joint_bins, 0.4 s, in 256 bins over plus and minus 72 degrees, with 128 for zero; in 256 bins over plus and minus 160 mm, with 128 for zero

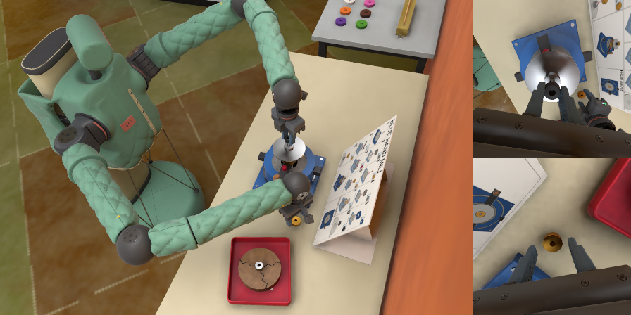R joints 98 34 -95 82 96 -90 -103, 912 -173 39, 0 0 -100, -49 -87 0, 53. L joints 121 22 -107 84 118 -88 118, 827 3 237, 0 0 -100, 87 -49 0, 24. Torso joints 444. Base. Camera 1124 -789 1288, -33 50 -80, 91 40 -12

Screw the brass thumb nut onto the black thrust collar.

130 128 126 128 129 129 133 122 128 128 126 129 128 130 128 0 127 128 128 128
